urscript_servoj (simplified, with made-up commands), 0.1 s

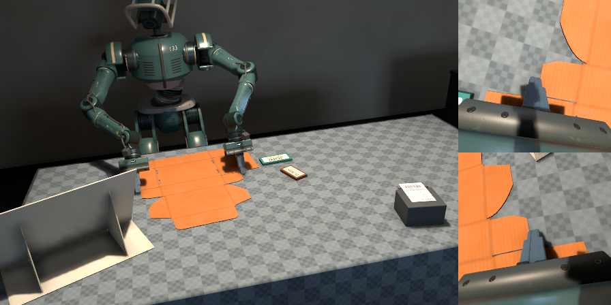R joints 62 22 -74 58 38 -49 44, 698 -166 16, 64 3 -77, 5 -100 1, 0. L joints 80 29 -106 59 -109 48 -134, 670 251 15, 46 5 -89, 7 -100 -2, 0. Torso joints 341. Base. Camera 2188 -45 853, -89 14 -44, 19 98 -6
right: servoj([1.0866, 0.3789, -1.2946, 1.0181, 0.6690, -0.8503, 0.7709])
right: rq_move(255)
left: servoj([1.3971, 0.5114, -1.8414, 1.0285, -1.8955, 0.8314, -2.3388])
left: rq_move(255)
set_torso([0.341])
set_base([0.000, 0.000, 0.0000])

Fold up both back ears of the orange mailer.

right: servoj([1.0980, 0.3801, -1.2857, 1.0350, 0.7624, -0.9376, 0.7212])
left: servoj([1.4003, 0.5005, -1.8297, 1.0393, -1.8373, 0.8833, -2.3747])
left: rq_move(254)
set_base([0.000, 0.000, 0.0002])
